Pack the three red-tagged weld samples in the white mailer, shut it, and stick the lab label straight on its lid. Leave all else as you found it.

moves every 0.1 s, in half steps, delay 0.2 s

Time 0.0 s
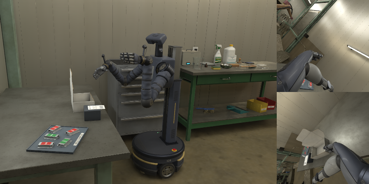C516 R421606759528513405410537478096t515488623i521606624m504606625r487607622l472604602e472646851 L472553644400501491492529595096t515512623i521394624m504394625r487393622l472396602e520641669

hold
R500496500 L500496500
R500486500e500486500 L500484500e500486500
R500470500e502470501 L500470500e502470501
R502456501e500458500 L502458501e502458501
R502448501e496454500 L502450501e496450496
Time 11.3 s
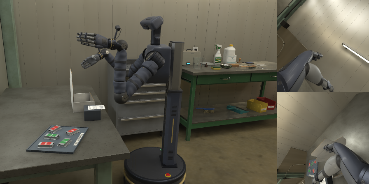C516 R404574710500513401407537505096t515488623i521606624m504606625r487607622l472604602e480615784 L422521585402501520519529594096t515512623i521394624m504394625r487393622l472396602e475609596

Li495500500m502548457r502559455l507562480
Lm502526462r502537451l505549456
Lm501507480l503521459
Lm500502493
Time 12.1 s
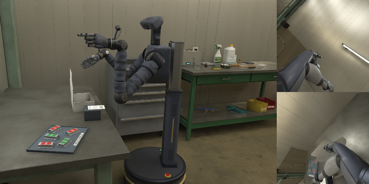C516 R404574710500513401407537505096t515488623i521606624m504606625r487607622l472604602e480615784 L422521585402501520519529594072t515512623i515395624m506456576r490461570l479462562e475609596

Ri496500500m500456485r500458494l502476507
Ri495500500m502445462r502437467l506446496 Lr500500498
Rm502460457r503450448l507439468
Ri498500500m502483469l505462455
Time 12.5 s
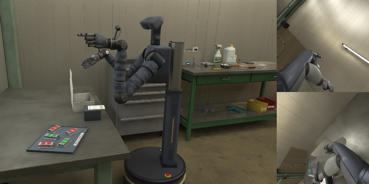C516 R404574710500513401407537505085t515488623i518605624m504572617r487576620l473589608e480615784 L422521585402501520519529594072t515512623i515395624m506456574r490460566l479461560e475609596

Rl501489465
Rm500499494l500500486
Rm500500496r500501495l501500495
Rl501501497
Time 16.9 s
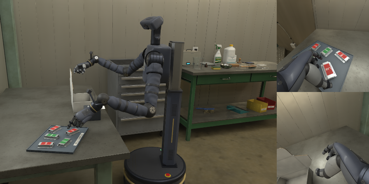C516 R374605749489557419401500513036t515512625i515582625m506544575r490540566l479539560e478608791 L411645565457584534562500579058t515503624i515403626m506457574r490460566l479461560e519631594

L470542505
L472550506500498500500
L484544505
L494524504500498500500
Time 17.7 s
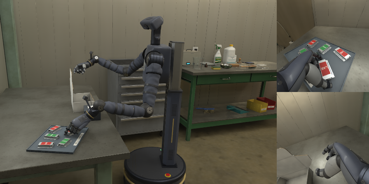C516 R374605749489557419401500513036t515512625i515582625m506544575r490540566l479539560e478608791 L406655566457584533560500580058t515503624i515403626m506457574r490460566l479461560e515632598

Lt500487500i500511500
Lt500487500i500511500
Lt500494500i500511500
Lt500495500i500505500m500500499r500500499l500500499
Lt501487500i501511500m500500497r500500497l500500497
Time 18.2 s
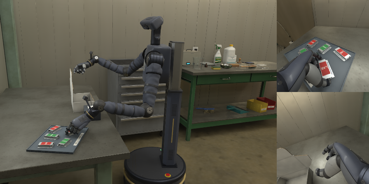C516 R374605749489557419401500513036t515512625i515582625m506544575r490540566l479539560e478608791 L406655566457584533560500580045t515494624i515412626m506457574r490460566l479461560e515632598

Lt501481499i501516499
Lm500500497r500500497l501500497
L500486500t500480499i501518499m500500497r500500497l501499498
L502460501m500500497l501499498
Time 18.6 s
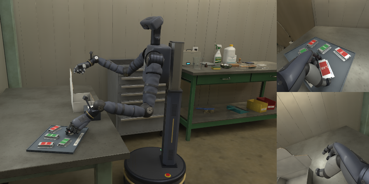C516 R374605749489557419401500513036t515512625i515582625m506544575r490540566l479539560e478608791 L406655566457584533560500580042t515492624i515414625m506457571r490460563l479461557e515632598

L516440504500502500500t501481498m500500497r500500497l500500498
L543438513500506500500
L570440522500510500500m500500497r499500497l500500498
L587442528500512500500e574498481
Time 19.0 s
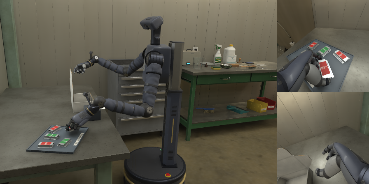C516 R374605749489557419401500513036t515512625i515582625m506544575r490540566l479539560e478608791 L410645568457584534562500579041t514492624i515414625m506457567r491460560l479460554e518631596

L585446545500514500500t502482499m500500497r500499498l500499498
L570452566500516500500
L544462590501518498500
L516476606501518498500m500499499r499499499l500499499
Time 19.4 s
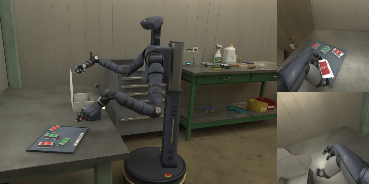C516 R374605749489557419401500513036t515512625i515582625m506544575r490540566l479539560e478608791 L427633578460584537569501573041t515492624i515414625m506457564r490459557l478459552e532632595

L492486613503516499500
L475494613502514501500
L466498611500514500500m500499499r500498499
L464500612500514500500
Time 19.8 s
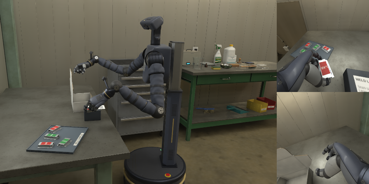C516 R374605749489557419401500513036t515512625i515582625m506544575r490540566l479539560e478608791 L426630601465584542577500564042t515492624i515414625m506456563r490458556l478458551e530634600

L462500611502512501500
L463500609500512500500
L463500609500512500500
L463500609500514500500
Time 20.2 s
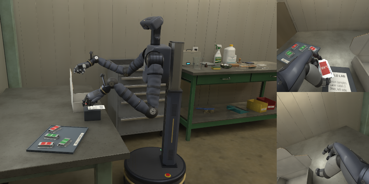C516 R374605749489557419401500513036t515512625i515582625m506544575r490540566l479539560e478608791 L419630622468584544582500558042t515492624i515414625m506455562r490457556l478458551e519637608

L462500611502514501500e445496528
L463500609502512501500e444488514
L464500607500512500500e438484507
L463500609500512500500e435480510
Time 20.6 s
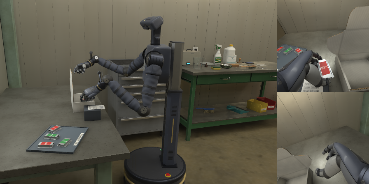C516 R374605749489557419401500513036t515512625i515582625m506544575r490540566l479539560e478608791 L411630646473584547587500549042t515492624i515414625m506455562r490457556l478458551e507636615

L463500609500512500500e430474510
L463500609502512501500e428470510
L463500609502512501500e421460505
L463500609502514501500e413448503
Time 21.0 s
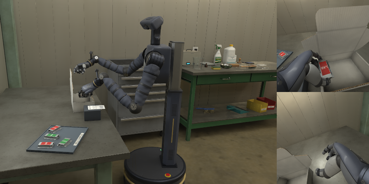C516 R374605749489557419401500513036t515512625i515582625m506544575r490540566l479539560e478608791 L403631670478584549591500541042t515492624i515414625m506455562r490457556l478458551e492631617

L464500598500512500500e423450515
L468502585501510498500e446466536
L480498562503506499500e472484537
L493498528
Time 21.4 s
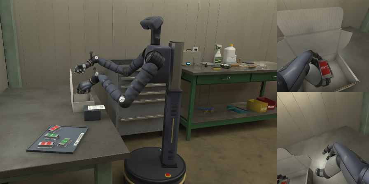C516 R374605749489557419401500513036t515512625i515582625m506544575r490540566l479539560e478608791 L394631695483584551595500532042t515492624i515414625m506455562r490457556l478458551e476621622

hold
hold
hold
L494524508
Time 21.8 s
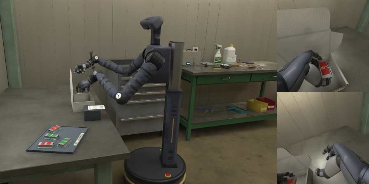C516 R374605749489557419401500513036t515512625i515582625m506544575r490540566l479539560e478608791 L393631698483584552595500532042t515492624i515414625m506455562r490457556l478458551e475621624

L489552517
L486572522
L485576521
L491574518
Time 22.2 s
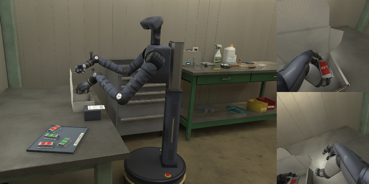C516 R374605749489557419401500513036t515512625i515582625m506544575r490540566l479539560e478608791 L391638701483584552595500531042t515492624i515414625m506455562r490457556l478458551e477622627

L495564513e508508511
L497550510
L497534505
L500518504
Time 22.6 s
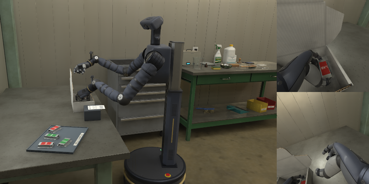C516 R374605749489557419401500513036t515512625i515582625m506544575r490540566l479539560e478608791 L389654704483584552595500531042t515492624i515414625m506455562r490457556l478458551e478624630

hold
hold
L501504498
Lt501486499i501513499
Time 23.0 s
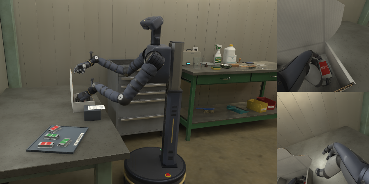C516 R374605749489557419401500513036t515512625i515582625m506544575r490540566l479539560e478608791 L389657705483584552595500531042t515492624i515414625m506455562r490457556l478458551e479624631

Lt500495500i500505500
L499504497t500501500i500499500
L502504496t500502500i500498500
Lt500503500i500497500
L500502500t499504500i499496500
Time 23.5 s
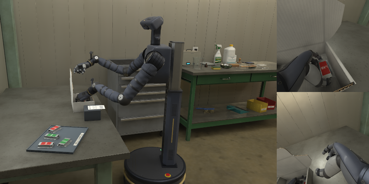C516 R374605749489557419401500513036t515512625i515582625m506544575r490540566l479539560e478608791 L389657705483584552595500531045t516494624i515412625m506455562r490457556l478458551e479625631

L500498500t498511500i499490500m500501505r500502503l500501504
L500480496t498511500i499490500m500502507r500504505l500501503
L503454490t499506500i500494500m500501508r500501505l501502506
L506424483t501500500i500501500m500500506r500500503l500501503
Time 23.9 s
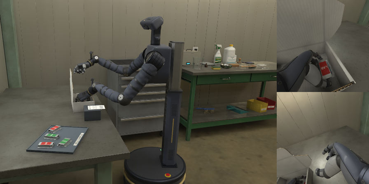C516 R374605749489557419401500513036t515512625i515582625m506544575r490540566l479539560e478608791 L389655704483584552595500532059t515503624i514402625m506456567r490459559l478459554e479625631

L512408477t501498500i501503500m500500505r500500502l500500503e485486472
L521408459500498500500r500500502l500500502e490486462
L530418441500494500500r500500502e495488444
L537444418500488500500r500500502e510496431
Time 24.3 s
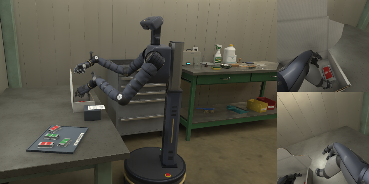C516 R374605749489557419401500513036t515512625i515582625m506544575r490540566l479539560e478608791 L392637699482584552595500532058t515503624i515404625m506457574r490459562l478460557e477622625

L539466401500484500500r500500502l501500501e528504427
L541480393501482498500r500500502e541508427
L542484391501480498500e545506429
L540488390498480499500r500501501e549502429
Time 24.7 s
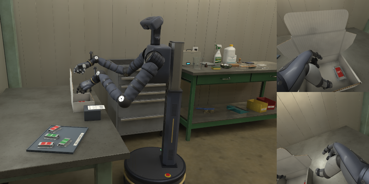C516 R374605749489557419401500513036t515512625i515582625m506544575r490540566l479539560e478608791 L400628679476584550590500543058t515503624i515403625m506457574r490459565l479460559e482623610

L536488388498480499500e551498430
L530492387500478500500e550494431
L522498386500478500500e552490432
L511502385500478500500e549484438
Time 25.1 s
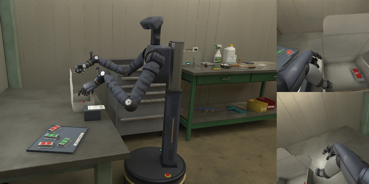C516 R374605749489557419401500513036t515512625i515582625m506544575r490540566l479539560e478608791 L408626655469584545583500556058t515503624i515403625m506457574r490460566l479460559e493623594

L500506386500476500500e546480445
L488514386498476499500
L477520390498478499500
L466526393500478500500
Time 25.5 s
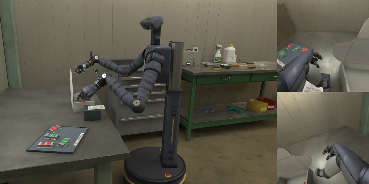C516 R374605749489557419401500513036t515512625i515582625m506544575r490540566l479539560e478608791 L408627630462584539572500569058t515503624i515403625m506457574r490460566l479460559e503619582

L457528398500478500500
L452530400500478500500e497488487
L450532403500480500500
L448532402500480500500
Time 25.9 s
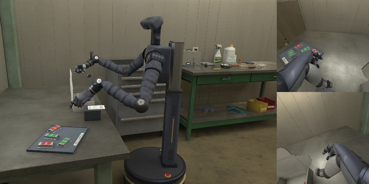C516 R374605749489557419401500513036t515512625i515582625m506544575r490540566l479539560e478608791 L399633607457584533560500580058t515503624i515403625m506457574r490460566l479460559e506616578

L448532402500478500500
L449532405499478502500
L450532408497480501500
L457526420497482501500e467490508
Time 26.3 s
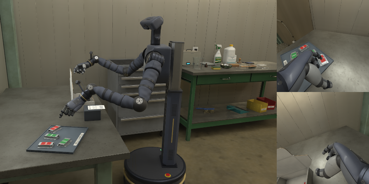C516 R374605749489557419401500513036t515512625i515582625m506544575r490540566l479539560e478608791 L387641583452584525546499589058t515503624i515403625m506457574r490460566l479460559e502615579

L468520439500486500500
L482510469500492500500
L493502492
hold
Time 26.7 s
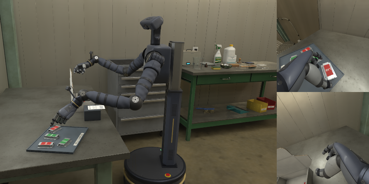C516 R374605749489557419401500513036t515512625i515582625m506544575r490540566l479539560e478608791 L381645572450584522538499592058t515503624i515403625m506457574r490460566l479460559e496613580

hold
hold
hold
L488524505
L477546511
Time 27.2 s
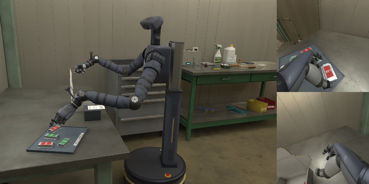C516 R374605749489557419401500513036t515512625i515582625m506544575r490540566l479539560e478608791 L381645572450584521538500592058t515503624i515403625m506457574r490460566l479460559e496613581

L479550510
L487540504
L495524502
hold
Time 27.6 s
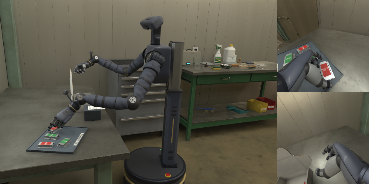C516 R374605749489557419401500513036t515512625i515582625m506544575r490540566l479539560e478608791 L377654574450584521538500592058t515503624i515403625m506457574r490460566l479460559e492616586

hold
Lt498500500
Lt498495500i500505500
Lt499487500i500513500
Li500513500
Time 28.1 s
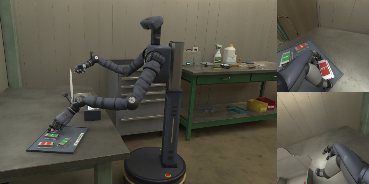C516 R374605749489557419401500513036t515512625i515582625m506544575r490540566l479539560e478608791 L377655574450584521538499592058t516503624i515405625m506457574r490460566l479460559e492616586

Lt499487500i500512500
Lt500497500i500503500
Lt500491500i500510500m500500498r500499498l500500499
Lt500484500i501516500m500500497r500500497l500500497
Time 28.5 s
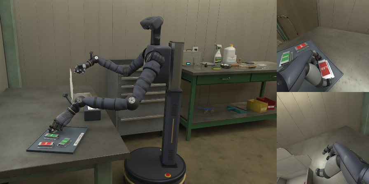C516 R374605749489557419401500513036t515512625i515582625m506544575r490540566l479539560e478608791 L377655574450584521538500592045t516495624i515413625m506457574r490460566l479460559e492616586

Lt500482499i501518499m500500497r500500497
L502496501t501481499i501519499m500500497r500500497l501500498
L502474501t501481499m500500497r500500497l501499498
L504452504m500500497r500500497l501499498
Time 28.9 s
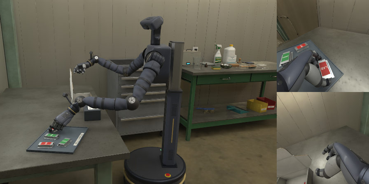C516 R374605749489557419401500513036t515512625i515582625m506544575r490540566l479539560e478608791 L377655574450584521538500592042t515493624i515415625m506457570r490460562l479460556e492616586

L516444526499506502500m500500497r500500497l500500498
L532450552500514500500m500500497r500499497l500500498e528496476
L545458574500518500500e537500476
L553462585500520500500t502481499m500500497r500499498l500499498
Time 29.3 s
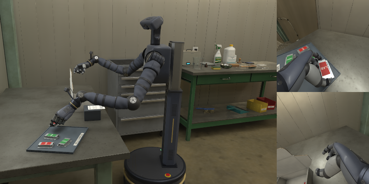C516 R374605749489557419401500513036t515512625i515582625m506544575r490540566l479539560e478608791 L382644582451584524544500590042t515493624i514415625m506456566r490459558l479460553e495615583

L556466593500522500500
L556464593500524500500
L556466593501524498500m500499499r499499499l500499499
L557466591501522498500e518500491
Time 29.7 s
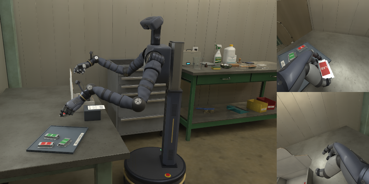C516 R374605749489557419401500513036t515512625i515582625m506544575r490540566l479539560e478608791 L394636602455584531557501582042t515493624i514415625m506456564r490459557l478459552e503617580

L554466592501522498500e510500494
L551468595501524498500r500498499e503504504
L543472602500526500500e493508514
L536476606500526500500e482512522
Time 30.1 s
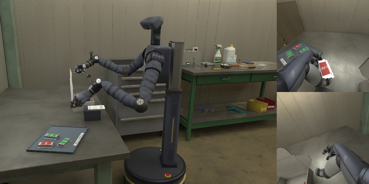C516 R374605749489557419401500513036t515512625i515582625m506544575r490540566l479539560e478608791 L404630619460584537568500573043t515493624i514415625m506456563r490458556l478458551e505617580

L524482608503524499500e469516534
L511488611503524499500e460516545
L497496613500526500500e453514553
L484502611500526500500e449512557
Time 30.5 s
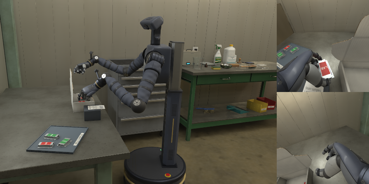C516 R374605749489557419401500513036t515512625i515582625m506544575r490540566l479539560e478608791 L409626643468584544580500559043t515493624i514415625m506456563r490457556l478458551e499620587

L473508607500524500500e448510563
L467512606500522500500e449506566
L463516605502522501500e451502565
L463516600502520501500e455498562
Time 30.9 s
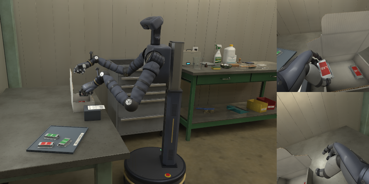C516 R374605749489557419401500513036t515512625i515582625m506544575r490540566l479539560e478608791 L403628670477584549591500542043t515493624i514415625m506456563r490457556l478458551e488622600

L467512582500516500500
L477508560500512500500
L488504532502508501500
hold
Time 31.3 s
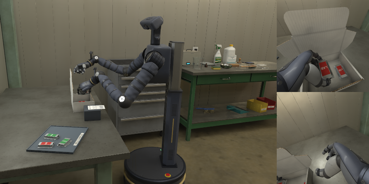C516 R374605749489557419401500513036t515512625i515582625m506544575r490540566l479539560e478608791 L397631686483584551595500531043t515493624i514415625m506456563r490457556l478458551e479621612

hold
hold
hold
L500500500
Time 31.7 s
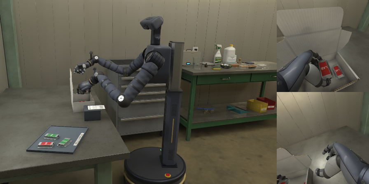C516 R374605749489557419401500513036t515512625i515582625m506544575r490540566l479539560e478608791 L397631686483584552595500531043t515493624i514415625m506456563r490457556l478458551e479621613

L496514503
L492538512
L487560518
L486574522
L489576521e511512519
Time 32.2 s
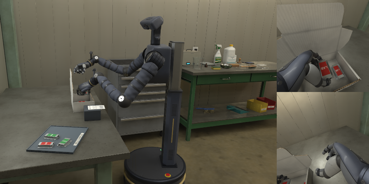C516 R374605749489557419401500513036t515512625i515582625m506544575r490540566l479539560e478608791 L395638688483584552595500531043t515493624i514415625m506456563r490457556l478458551e480623615

L492570516
L496558512
L498544508
L498526504
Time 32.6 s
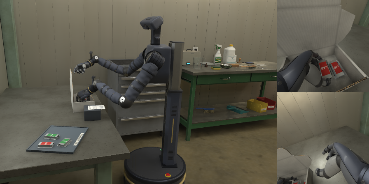C516 R374605749489557419401500513036t515512625i515582625m506544575r490540566l479539560e478608791 L393654692484584552595500531043t515493624i514415625m506456563r490457556l478458551e483626619

L501510503
L502504501
hold
hold
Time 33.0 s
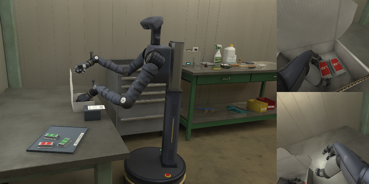C516 R374605749489557419401500513036t515512625i515582625m506544575r490540566l479539560e478608791 L393656693483584552595500531043t515493624i515415625m506456563r490457556l478458551e483626620

L500504500t500491500i501509500
L501504498t501500500i500500501
Lt500502500i500498500
L503504499t500502500i500498500
Lt500503500i500496499
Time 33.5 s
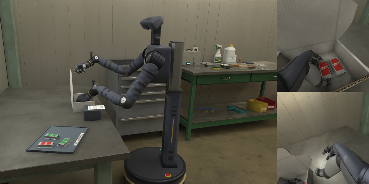C516 R374605749489557419401500513036t515512625i515582625m506544575r490540566l479539560e478608791 L393657693483584552595500531046t516496624i515414626m506456563r490457556l478458551e484626620

L500500500t500507500i500491500m500501503r500501502l500501501
L502480496t499510500i500489500m500500506r500504504l501502505
L503454490t499507500i500490500m500501507r500501505l500501503
L506426483t499501500i500498500m500500506r500501503l501501505e485484477
